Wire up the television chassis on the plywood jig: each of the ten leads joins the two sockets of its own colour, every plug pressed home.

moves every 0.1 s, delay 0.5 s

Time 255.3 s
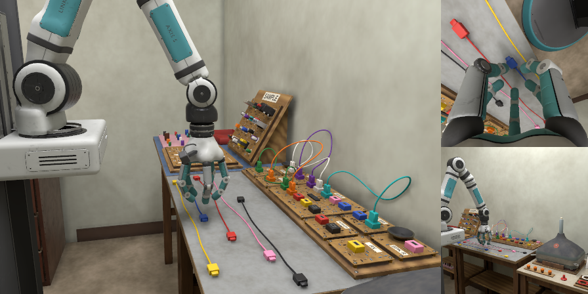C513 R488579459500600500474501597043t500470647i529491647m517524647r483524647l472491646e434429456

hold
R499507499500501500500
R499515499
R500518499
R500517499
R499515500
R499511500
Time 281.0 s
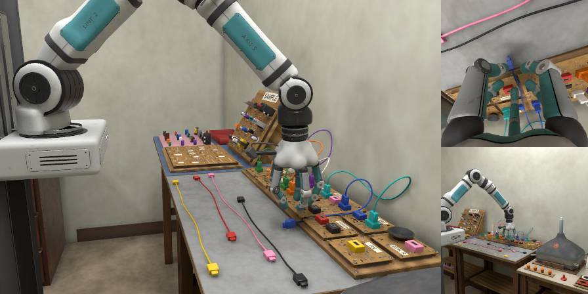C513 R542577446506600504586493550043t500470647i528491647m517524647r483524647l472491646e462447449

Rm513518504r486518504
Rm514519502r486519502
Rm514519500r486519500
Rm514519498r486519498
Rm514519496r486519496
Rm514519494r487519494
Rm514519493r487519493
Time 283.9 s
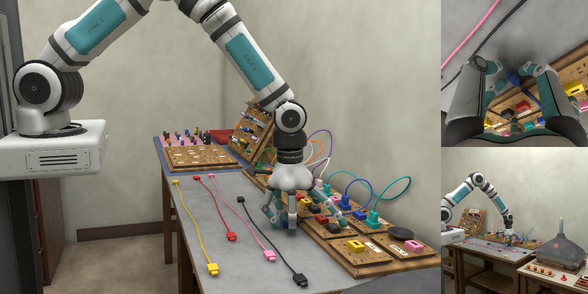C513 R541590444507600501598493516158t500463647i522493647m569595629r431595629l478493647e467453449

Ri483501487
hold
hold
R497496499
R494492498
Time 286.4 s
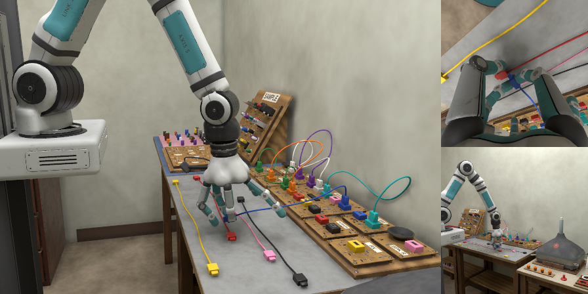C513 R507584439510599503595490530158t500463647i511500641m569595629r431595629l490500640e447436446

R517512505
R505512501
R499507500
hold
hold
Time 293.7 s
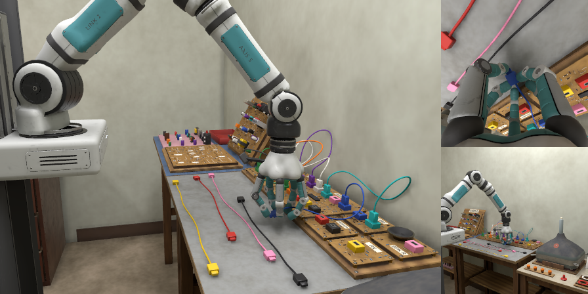C513 R534585448499600500600501509037t500474647i515498641m516522647r485521647l486499641e464449451

Rm492483487
Rt500530471m492482486r508482486l518501488
Ri482498489r508481486
Rt500529472
hold
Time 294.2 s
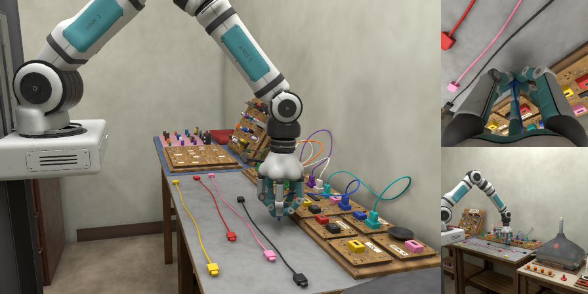C513 R534585448499600500600501509008t500491645i515499640m506512641r494511641l486498641e464449451

hold
hold
hold
hold
R500491500t500506496i492498498m497492496r504491496l508498497
R502481500t500519486i476503485m487478483r513477482l525503484
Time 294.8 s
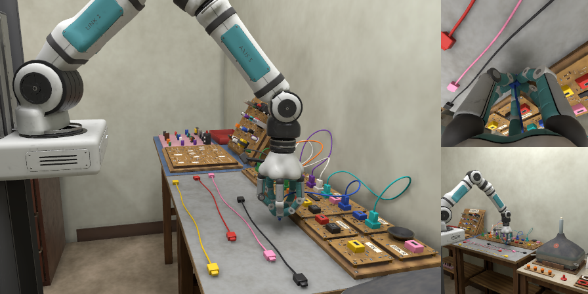C513 R534585448499600500600501509008t500492643i515500640m506513641r494512642l486499640e464449451

R512469500500498500500t500529474i465507469m481469466r520468465l536506468
R525463499500496500500m480470466l536507467
R542471498501495500500t500531473i465507468r520470465
R555485498501494500500
R558496498501494501500
R556499498501495500500
R550501498500496499500
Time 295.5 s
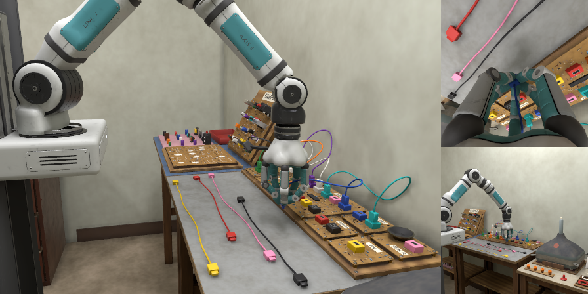C513 R542571448499600500599501513006t500490644i514500641m505511641r495510641l486498641e461446452

R545503499500497499500
R538505499500498499500
R524509499
R512510499
R504505500
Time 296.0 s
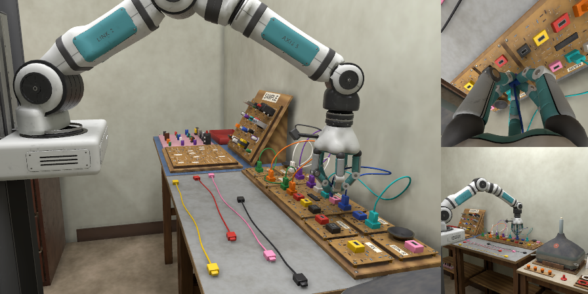C513 R572570447497600501597502522006t500490644i514500641m505511641r495510641l486498641e478467451

hold
hold
hold
hold
hold
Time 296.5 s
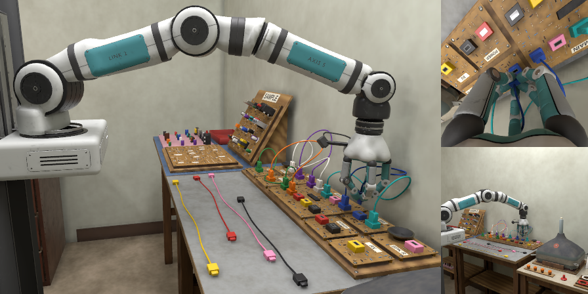C513 R582575447498600501597502523006t500490644i514500641m505511641r494510641l486498641e485483450

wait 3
Ri479504483m481470467l522505482
Ri509497499l491497499
hold
Ri520494508l480494508
Ri520493508r520471466l480493508
Ri520493507l480493507
Ri521492504l479492504
Ri522492503l478493503
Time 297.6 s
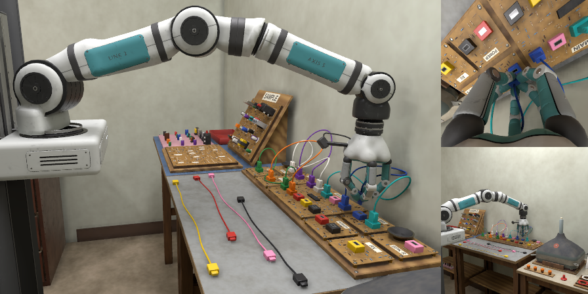C513 R582575447498600501597501523006t500489644i518498639m505510641r494509641l482497639e485483450

Ri522493501l478493501
Ri522493499l478493499
hold
hold
R500504501501501497500
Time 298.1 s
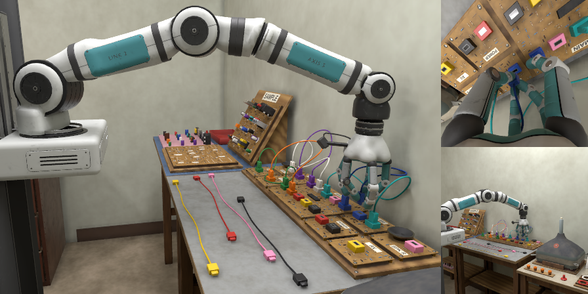C513 R582575447498600501597501523006t500489645i549488650m505510641r494509641l452486650e485483450

R501508501501502495500
R500508500
R500507500
R500506500
R499505500
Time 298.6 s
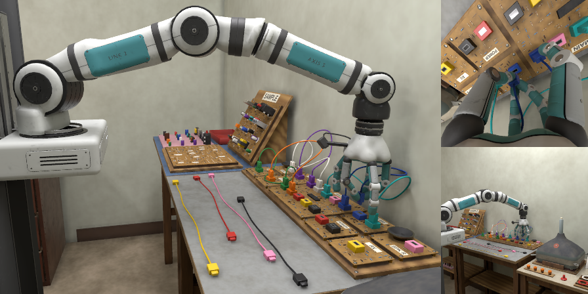C513 R582575447500600502597500523006t500489644i570481649m505510641r494509641l430480649e485482450

R499504500
R499503500
R499502500
hold
hold
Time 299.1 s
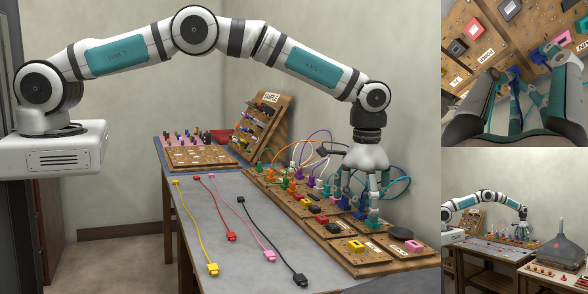C513 R583580447502600502598497522006t500489645i570481649m505509641r494509641l430480649e485482450

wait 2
R499502500
R499503500
R499505500
R499507500
R499509500
R499512500
R499513500
R499514500
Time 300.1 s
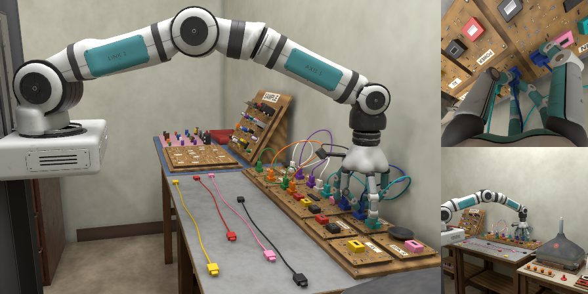C513 R583581447503600502598497522006t500489645i570481649m505509641r494509641l430480649e485483450

R499513500
R499515500
R499517500
R499520500
R499522500
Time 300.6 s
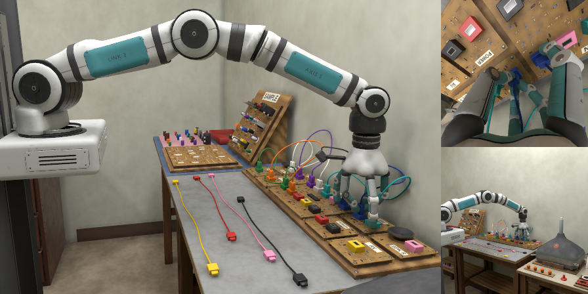C513 R583582447503600502598497522005t500488644i570481649m505509641r495508641l430480649e486485450

R499524500i520493494l483494494
R499526500i522493493
Ri522493492l483494493
R502502499500500500500i514495492l485495492
Ri508497494
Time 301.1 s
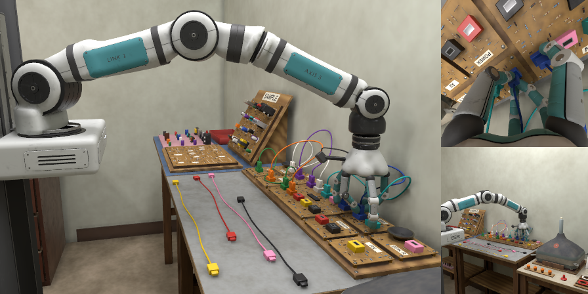C513 R583583447503600502598496522005t500488644i570480648m505508640r495508641l430480649e486485450

Ri503499497
hold
hold
hold
Rt500509491m501500501r500500501
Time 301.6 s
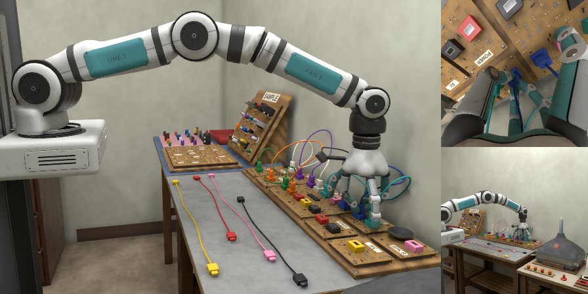C513 R583582447503600502598497522005t500487645i596471638m505508640r495507641l406471639e486485450

Rt500487497m510512506r491512505
hold
Rt500487496m509513505r492512504
Rt500483501i499500501m507510503r492511503l500499501
Rt500489504i499499502m503505501r496506501l501499502
Rt500494506i497499504r498503501l503500504
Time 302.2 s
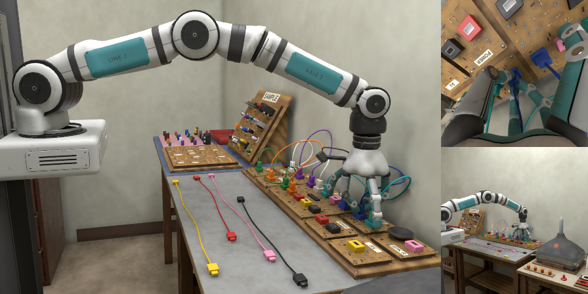C513 R583583447503600502598497522010t500485643i596471638m507509642r493509642l404471638e486485450

Rl502500503
Rt500501502i499499502l500499502
hold
Ri501499500
hold
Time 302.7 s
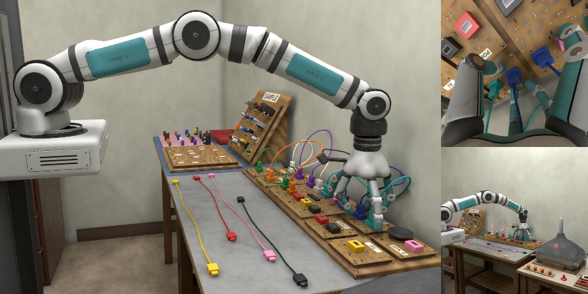C513 R584583447504600502598496522046t500464645i595470640m517523647r483523647l405470640e486485450

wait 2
R499497500t500503500i486504505m501502500r499502500l513504505
R499495500t500504500i483505505l517505505
R499493500i482506504l518506504
R499493500i486504502m501501500l514505502
R499492500i488504501l512504501
R499492500i489504500l511504500
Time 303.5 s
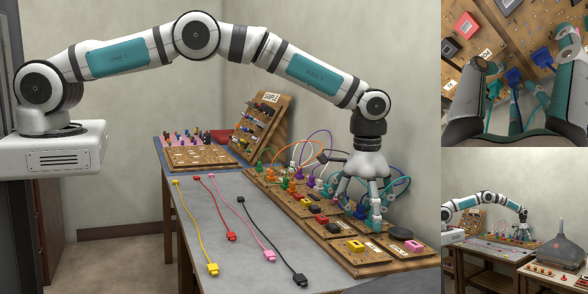C513 R584583447504600502598496522045t500467646i589471644m517524647r483524647l410471644e486485450

R499493500i489504500l511504500
R499493500i489504500l511503500
R499493500i489504500l511503500
R498493499i488504500l511503500
R493489498i489504500l511504500
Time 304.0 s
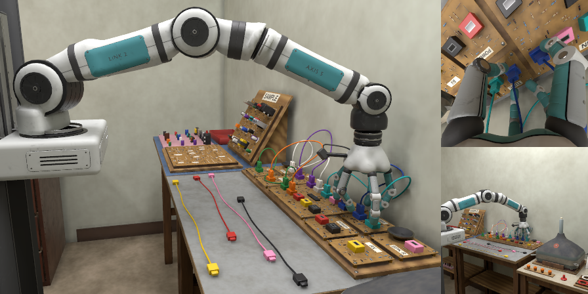C513 R584580447504600502598496522046t500469646i569477647m518525647r482525647l430477647e485483450

R487483497i489503500l511504500
R473479493i489503500l511504500
R458481489i489504500l511504500
R449486487i489504500l512504500
R445493487500500501500i489504500l512504500
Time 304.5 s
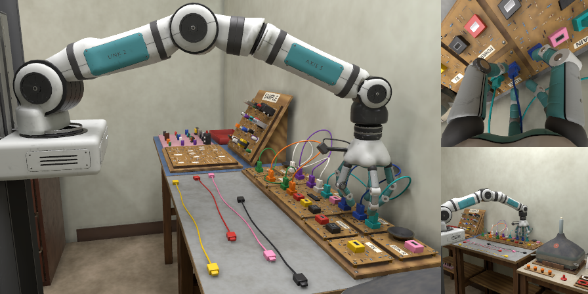C513 R583576447503600502598496522046t500469646i553483647m518525647r482525647l446482647e484479450

R444495487i488504500l512504500
R444494486t500506498i494502498m495493497r506492497l506502498
R445491486t500500501i499500500m499500500r500500499l501500500
R448490488t500499500i499500500m501501500r499501500l502500500
R460495491t500497501i498501501
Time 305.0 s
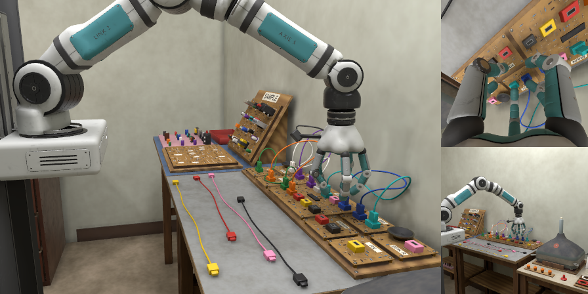C513 R560568441504600502598496522046t500469646i538488647m518525647r482525647l463488647e469455448

R475502495
R489504497500500502500
Ri499500500
hold
hold
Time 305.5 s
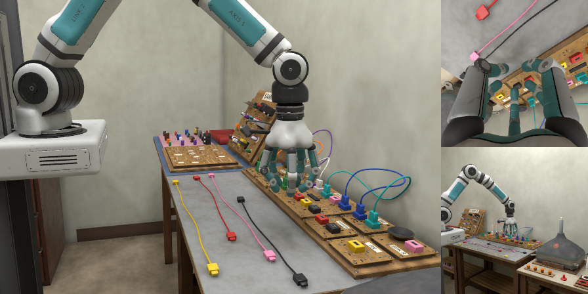C513 R532564435504600502598496522045t500469646i531490647m518525646r482524646l470490647e451439446

hold
B500493500
R499500500 B500479500
B500464500
B499452500
B499445500
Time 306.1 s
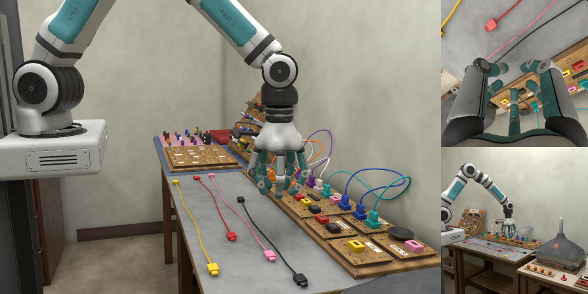C513 R530565435502600502598497522046t500469647i530490647m518525646r482525646l470490646e451438446

B500444501
B500448501
B500456500
B500468500
B500483500
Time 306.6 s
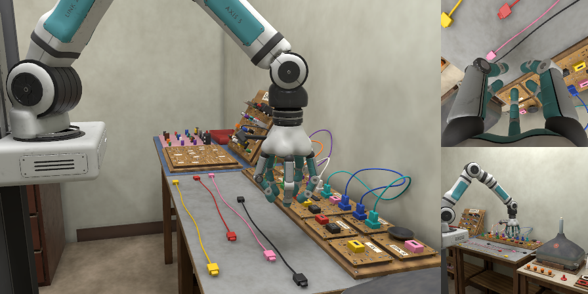C513 R535566415502600502598497522046t500469647i530490647m518525646r482525646l470490646e455439426

hold
hold
hold
hold
hold
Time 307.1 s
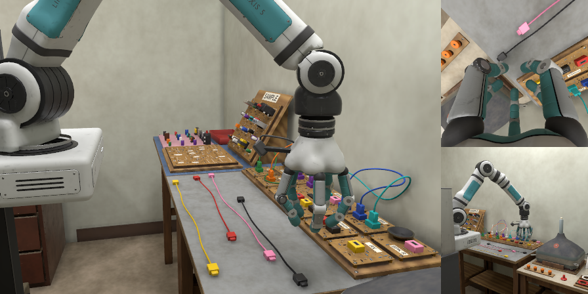C513 R540566394502600502598497522046t500469647i530490647m518525646r482525646l470490646e460438406

hold
hold
hold
R496500510t500501500i499500500m499499500l501501500
R491501523500501500500
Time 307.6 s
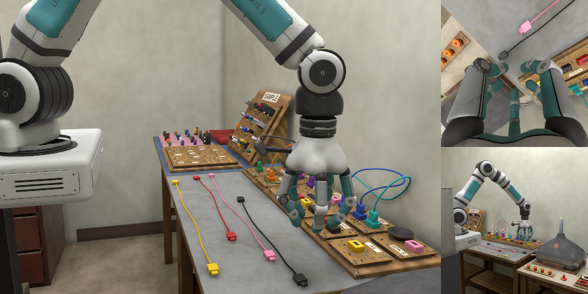C513 R540566395502600502598497522046t500469647i530490647m518525646r482525646l470490646e460439406

R486501540500504500500
R481502554500508500500
R479503561500514500500
R478503563500519500500
R478503563500522501500
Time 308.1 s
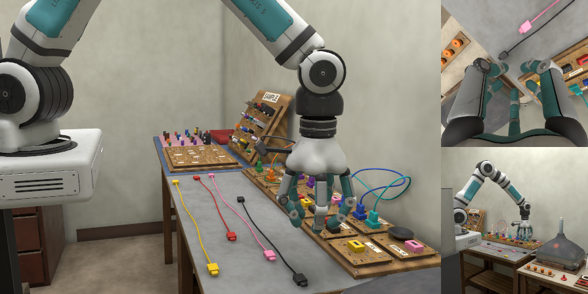C513 R539566398502600502598498522045t500470647i529490647m518525646r482525646l471490646e459438408

R479502562501523501500
R479502562501524500500
R478503562501526500500
R478503562501527501500
R479503562501526501500
